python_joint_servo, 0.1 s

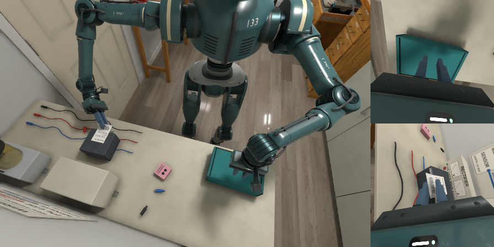R joints 39 96 -95 84 -151 -50 149, 356 -508 85, 74 53 -42, 53 -7 84, 17. L joints 77 24 -84 83 75 -87 47, 522 89 128, 6 -1 -100, -20 -98 0, 24. Torso joints 483. Base. Camera 713 -93 764, -51 -6 -86, -11 99 0
right.servo_j([0.679, 1.667, -1.664, 1.471, -2.627, -0.874, 2.608])
right.gripper.move(0.017)
left.servo_j([1.344, 0.418, -1.466, 1.446, 1.315, -1.513, 0.819])
left.gripper.move(0.024)
torso.move(0.483)
base.move(0.000, 0.000, 0.000)

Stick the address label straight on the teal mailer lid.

right.servo_j([0.681, 1.670, -1.659, 1.474, -2.631, -0.870, 2.614])
right.gripper.move(0.000)
left.servo_j([1.343, 0.417, -1.466, 1.444, 1.316, -1.512, 0.818])
